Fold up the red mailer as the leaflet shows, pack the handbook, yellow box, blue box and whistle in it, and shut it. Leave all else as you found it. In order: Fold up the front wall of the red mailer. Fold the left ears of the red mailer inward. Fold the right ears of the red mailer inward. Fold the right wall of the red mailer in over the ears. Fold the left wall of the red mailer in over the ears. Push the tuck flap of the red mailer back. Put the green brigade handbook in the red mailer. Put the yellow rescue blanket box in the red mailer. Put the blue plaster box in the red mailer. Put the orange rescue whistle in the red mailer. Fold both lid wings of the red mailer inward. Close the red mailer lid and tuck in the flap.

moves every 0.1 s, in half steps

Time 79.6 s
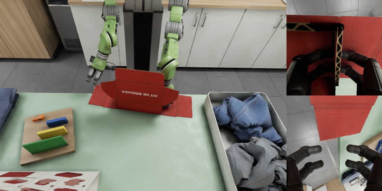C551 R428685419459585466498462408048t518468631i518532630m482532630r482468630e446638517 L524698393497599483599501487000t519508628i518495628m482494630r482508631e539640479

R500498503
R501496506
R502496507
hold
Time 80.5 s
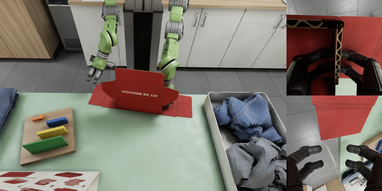C551 R428684420459585466498462408048t518468631i518532630m482532630r482468630e446638518 L524698393497599485599501487000t518508629i518495629m482494630r482508631e539639478

L501500518497488500500
L502502527498486499500
L502502527498486499500
L502502527498486499500
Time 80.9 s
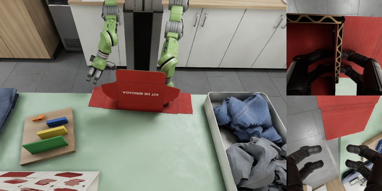C551 R428684420459585466498462408048t518468631i518532630m482532630r482468630e446638518 L524697397499599484600501496000t518508629i518495629m482493630r482508631e539641482

L500504526498488499500
L499512517500492500500
L499520507
hold
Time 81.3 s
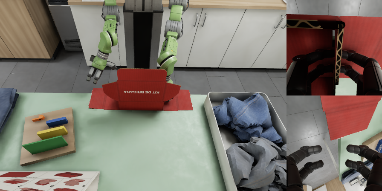C551 R428684420459585466498462408048t518468631i518532630m482532630r482468630e446638518 L524698399499599484600501502000t518508629i518495629m482493630r482508630e539641485

L501518506
hold
hold
R500500500 L501516506490498500500
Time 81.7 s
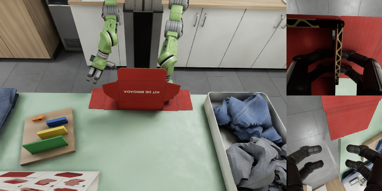C551 R428684420459585466498462408048t518468631i518532630m482532630r482468630e446638518 L524698399499599484600501502000t518508629i518495629m482493630r482508630e539641485

L501516506483500499500
L501516506486500499500
hold
hold
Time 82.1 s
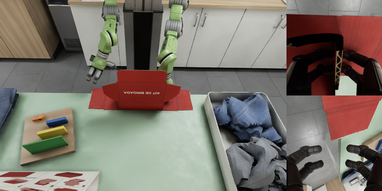C551 R428684421459585466498462408048t518468631i518532630m482532630r482468630e446638518 L524697399500597476600501502000t519508628i518495628m482493630r482508631e540643489

R482526481486496499500 Lt500487493i500520487m500522483r500478483
R468554467474492497500 Lt500485491i500523484m500524480r500475480
R474570474478492498500 Li500523483m500525479r500475479
R490568484 Lt500485490
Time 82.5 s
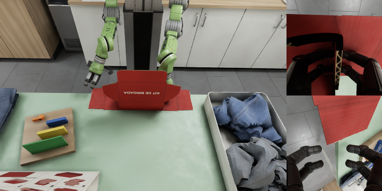C551 R423693416462581455500451413048t518468631i518532630m482532630r482468630e447641521 L524697399500597477600501502000t519508628i518495628m482493630r482508631e540643489

R498544470
R502510453
R501468460
R502438484
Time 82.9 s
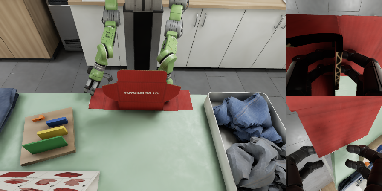C551 R423696408462580454501450413048t518468631i518532630m482532630r482468630e447643514 L524698399499597476600501501000t519508628i518495628m482493630r482508631e540643489

R510416498
R521408499498498496500
R535408498496494489500
R545412498494490482500
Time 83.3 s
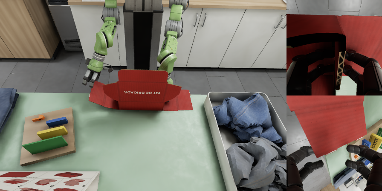C551 R427678408466580452501449414048t518468631i518532630m482532630r482468630e447639514 L524697399499597476600501502000t519508628i518495628m482493630r482508631e540643489

R558420498490484474500
R569428497488480470500
R578440496491480470500t501501499
R585452496494480472500
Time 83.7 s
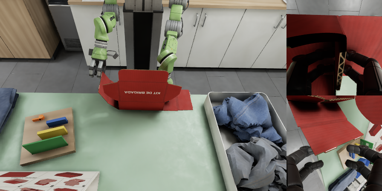C551 R441663407488581443501442418048t518468631i518532630m482532630r482468630e447635516 L524697399499597476600501502000t519508628i518495627m482493630r482508631e540643489

R592466497499486479500
R597480498504492485500
R597502498508496493500
R588522499510498498500
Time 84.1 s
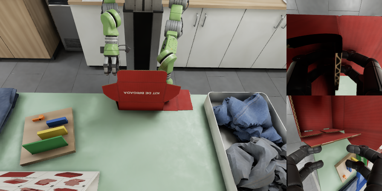C551 R461659406500582443501443418048t519468630i518532630m482532630r482468630e447633513 L524698399499597476600501502000t519508628i518495628m482493630r482508631e540643489

R572538499508500499500
R558548501508500499500
R543554501508500499500
R530554501
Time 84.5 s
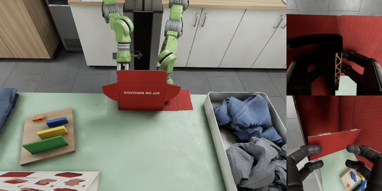C551 R474668406500586449501449414047t519469630i518532630m482532630r482468630e449633508 L524698399500597476600501502000t519508628i518495628m482493630r482508631e540643489

R516536500503500500500t499499501
R501508498502494501500
R480472497511472512500t499499501
R461448492520446523500
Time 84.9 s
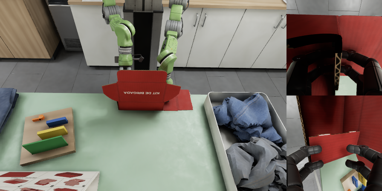C551 R474670406502588453509453412048t518468630i518532630m482532630r482468630e449633507 L524698399499597476600501502000t519508628i518495628m482493630r482508631e540643489

R454444481522430527500e506472438
R457456473521426525500t500499501e506476428
R462468464519424521500t500499501
R466476460517422517500
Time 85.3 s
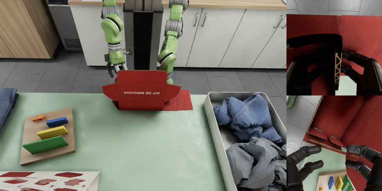C551 R466661402506595469560471425049t518467631i518532630m482532630r482468630e450628493 L524698399499597476600501502000t519508628i518495628m482493630r482508631e540643489

R467480458516422515500
R464482461514426514500t500499502i500503504m500503504r500497504
R451490481512438514500t501498503i500504505m500504505r500496505
R433500503506452515500i500503505
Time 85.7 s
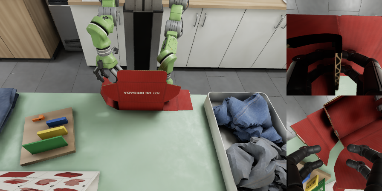C551 R457658395509598484592486464053t518466633i518535634m482534634r482465634e448621478 L524698399499597476600501502000t519508628i518495628m482493630r482508631e540643489

R423504516504460514500r500499502
R422504517504464514500
R422504514503464515500m500500501
R426510512504464514500
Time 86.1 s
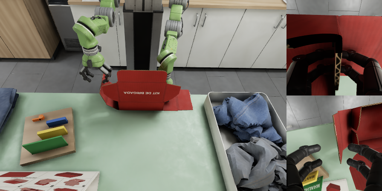C551 R441659398503599488600496491055t519465635i518536636m482536635r482464636e444622478 L524698399499597476600501502000t519508628i518495628m482493630r482508631e540643489

R440538508502478510500t500499501
R462566503
R516560502
R570532502500500500500e522520510
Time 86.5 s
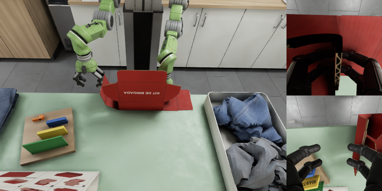C551 R434669399501599490600499501055t519464636i518535636m482536636r482464636e442628479 L524698399500597476600501502000t519508628i518495628m482493630r482508631e540643489

R601510502e531508507
R606500503i500501500e533500501
R601500502e532498502
R594512504i500501500e530502501
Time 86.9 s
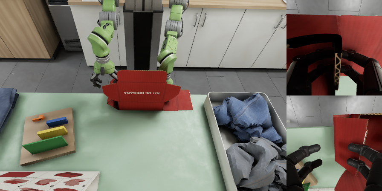C551 R455670400500599490600500501055t519464636i518536636m482536636r482464636e449628480 L524698399499597476600501502000t519508628i518495628m482493630r482508631e540643489

R583526502e524508502
R566538501e521516499 Le501506508
R544546499
R527550501
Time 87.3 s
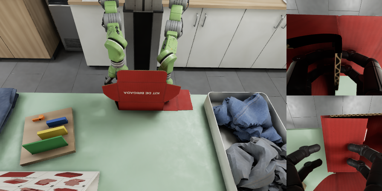C551 R469677400500600490600500501055t519464636i518536635m482536636r482464636e454631480 L524698399499597476600501502000t519508628i518495628m482493630r482508631e540643489

R519550502i500501501
R517546501i500503502
R510530500
hold
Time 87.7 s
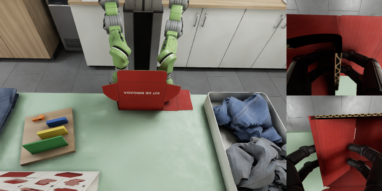C551 R472686400501600490600499501057t519464636i518537636m482536636r482464636e455634480 L524698399499597476600501502000t519508628i518495628m482493630r482508631e540643489

hold
hold
R498516499511500499500t500505495m500495494r500505495
R497530498520498498500i500499500
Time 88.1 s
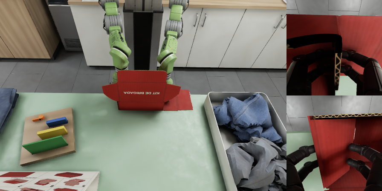C551 R472687400501600493600499501056t519465635i518537636m482534635r482465635e455634479 L524697399499597476600501502000t519508628i518495628m482493630r482508631e540643489

R494530498517498495500m500496496r500505496
R494524501507500495500t500500503i500493499m500497500r500504500
R493518502501500496500t500502503i500489498m500493500r500507500
R493516502500500497500t499501502i500493498m500496500r500503500
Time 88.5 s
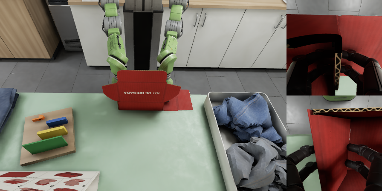C551 R471692400505600500600495502047t519468634i518532636m482530631r482471631e454633475 L524697399499597476600501502000t519508628i518495628m482493630r482508631e540643489

R493514499501500496500t499503497i500495496m500495498r500504498
R494510501t500503496i500496495m500496498r500504498
R497504500500500497500t500502496r500503498
Rt500506498i500494497m500492499r500507499
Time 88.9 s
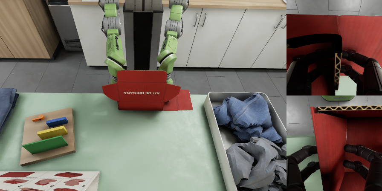C551 R470694400507600500600493502039t518472630i518527631m482526630r482475630e453634476 L524698399499597476600501502000t519508628i518495628m482493630r482508631e540643489

Ri500494497m500492498r500507498
Rt500505499i500494497m500492498r500507498 L500500500500500500500
Rt500504499i500495498m500492498r500508498
Rt500505499i500495499m500492498r500509498
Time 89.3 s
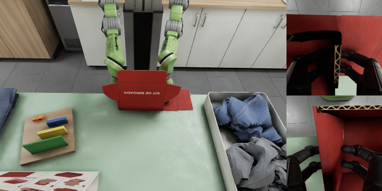C551 R470694400507600500600493501027t518477629i518521628m482521629r482478629e453634476 L524697399499597477600501501000t519508628i518495628m482493630r482508631e540643489

Rt500505499i500494499m500492498r500510497
Rt500506498i500494498m500492497r500511496
Rt500506498i500494498m500491497r500512496
Rt500507497i500493497m500491496r500513495
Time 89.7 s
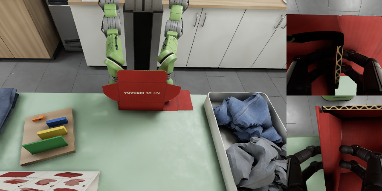C551 R470694400507600500600493501022t518479629i518517628m482518629r482480630e453634476 L524697399499597477600501502000t519508628i518495628m482494630r482508631e540643489

R505500504i500492497m500490496r500514494 L498510506497500498500
Rt500507497i500492496m500489495 L498516509496500499500
R503502505500500497500t500508497i500491496r500515493 L497518510496500499500
R500504503498500493500t500508496i500490495m500488494r500516492
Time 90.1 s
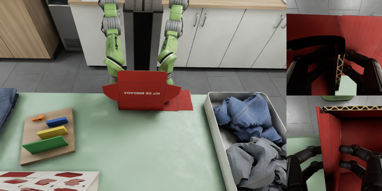C551 R470694400508600500600492501021t518480629i518517628m482517629r482480630e453634476 L524697399499597475600501501000t519509628i518495628m482494630r482508631e540644490

R498504503499500489500 L498518509
R496502502500498487500t500508496i500489495m500487493r500516492
R496502502501498486500r500516492
R496500502501500486500t500507497i500489494m500488493
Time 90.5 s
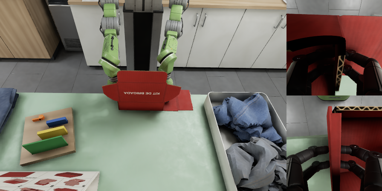C551 R469694400516599500599484501014t518484628i518514627m482514628r482484628e450635477 L524697399499597475600501501000t519509628i518495628m482494630r482508631e540644490

R496498502500500484500r500515492
R496496502500498484500i500490494m500489493r500515492
R497494500500498484500t500505498m500490494
R500494500500500484500r500514493
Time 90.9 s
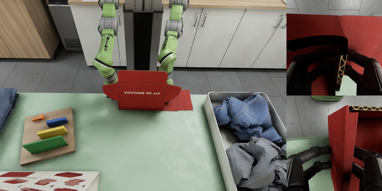C551 R468694400527596500596473501007t518487626i518511626m482510627r482487627e448635477 L524697399499597475600501501000t519509628i518495628m482494630r482508631e540644490

R500496500500500484500i500491494m500490494
R500496500500498484500t500505498i500489493m500489493r500515492
Ri500488492m500487492
Ri500487491m500486491r500516491
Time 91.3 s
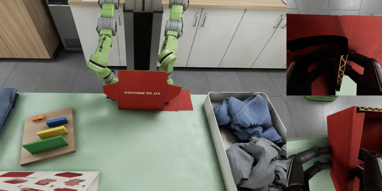C551 R468694400535594500594465501008t518488626i518512627m482511628r482487627e446635477 L524697399499597475600501501000t519509628i518495628m482494630r482508631e540644490

Rt500506497i500486490m500486490r500517491
Rm500485489r500517490
R500496503500500497500i500485489m500484489r500518490
R500498503501500486500t501507497i500484488m500484488r500518489
R500498503501498473500
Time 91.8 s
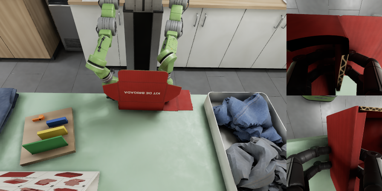C551 R468694401540592501592460501008t518488626i518512627m482511628r482487627e446635477 L524697399499597475600501501000t519509628i518495628m482494630r482508631e540644490

R500502500499498469500
R500506500500500472500i500483486m500483487
R502512501499500482500m500482486r500518490
R502516501t499506499i500482485r500518491
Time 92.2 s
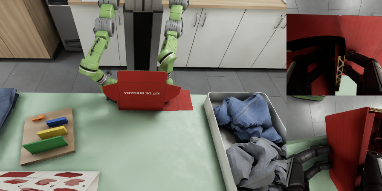C551 R468695400553584500584447501009t519488624i518513628m482512629r482488625e443636477 L524697399499597475600501501000t519509628i518495628m482494630r482508631e540644490

R503524502m500481485r500517493
R503530502t500505501i500481485 L499518507
R503530502t500506499i500483489r500517492
hold
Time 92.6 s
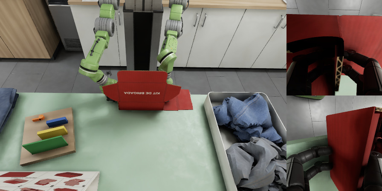C551 R468696400554584499584446502009t518490622i518514627m482514628r482489623e443636476 L524697400499597475600501502000t519508628i518495628m482494630r482508631e540644490

hold
Rr500515495
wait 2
R503518505t500503501i500489495m500488494r500509498
R505510507t500501500i500498500m500498500r500502500 Lt500488493i500518488m500520485r500479485
R505504507503498500500t500499500i500500501m500500501r500501500 L499512504t500496498i500507497m500508496r500492496
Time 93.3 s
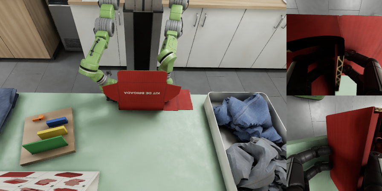C551 R468695400554584500584446502010t518489623i518515628m482515629r482489623e443636476 L524697399500597475600501502000t519509628i518495628m482494630r482508631e540644490

R505496507503498502500t500498500i500501500m500501500r500499500 L499508504t500501500i500500501m500500501r500500501
R505488507501500511500t500498500i500501499m500501499r500499500 Lt500501500i500499500m500499500r500501500
R503476505500500523500t500497500i500502499m500502499r500498500 L501498506t500502501i500498501m500498500r500502500
R502450504499500540500t500497500i500503500m500503500r500498500 L502456510t500502500i500497501m500498499r500502499
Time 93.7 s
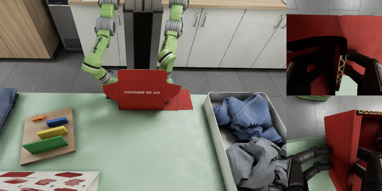C551 R469692401544590500590456502014t518486623i518517627m482516628r482487624e444635478 L524697400500597475600501502002t519511628i518493628m482492631r482510631e540644491

R503426502499500553500t500498500i500501500m500502500 L504406514500496500500t500506502i500492501m500493499r500507499
R510412503499500558500t500497502i500502501m500503500r500497502 L523384516499482502500t500512502i500485501m500486499r500513499
R519418505500500554500t500499508i500501503m500499502r500496507 L543396519500466503500t500517502i500482502m500482500r500516500
R551450507500500538500t500502507i500499503m500497502r500494506 L568436521501446506500t500517504i500482502m500482501r500517501
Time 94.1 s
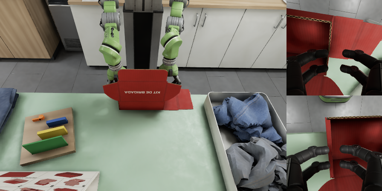C551 R471676401508600500600493502019t518484628i518519629m482518630r482482628e452628476 L530676403502597474598502518032t519526630i518478630m482477630r482523631e541639492

R579488510500500523500i500497502r500495504 L583472521499430507500t499510502r500511500
R579538510501500511500i500496500m500497500 L587502523494424508500t499503500m500494500
R562572506t500501500i500498499m500497499r500504500 L577512526485424506500i500497500
R533598503t500505497i500491495m500490495r500513495 L566520530478426502500
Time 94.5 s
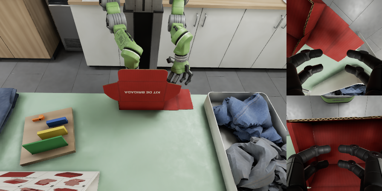C551 R485685402500600501600500502012t518487630i518515630m482514630r482481630e460628475 L547676407511595471574511566047t518532631i518469630m482468631r482532631e544638498

R512602502t500500501i500499500m500500501r500504500 L560522530473426502500
R500578503t500499501i500500501m500500501 L556526532470428502500
R498548503t500497502i500503503m500504503r500499503 L555526531469428501500
R496530502m500502501 L553526532469428501500
